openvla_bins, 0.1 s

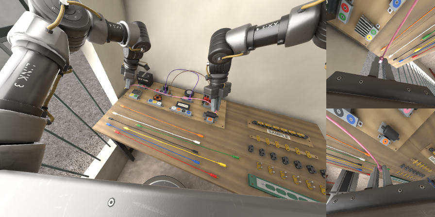R 254 -1 529, 15 85 50, 92 -31 25, 11. L -207 -136 638, -35 61 71, 11 78 -62, 11. Base. Camera 577, 0 -63 -78

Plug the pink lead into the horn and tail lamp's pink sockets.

132 122 125 141 136 144 1 142 126 123 131 130 107 1 128 128 128
